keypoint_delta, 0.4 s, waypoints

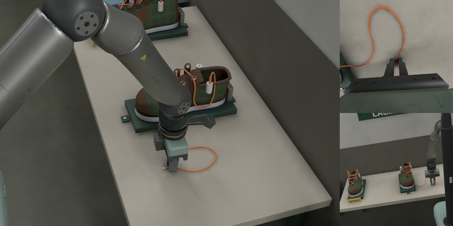R 52 920 804, 3 100 0, 23 0 -97, 12. Camera 932, 3 68 74, 100 -5 0

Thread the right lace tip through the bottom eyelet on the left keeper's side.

R512500502500500505502500497
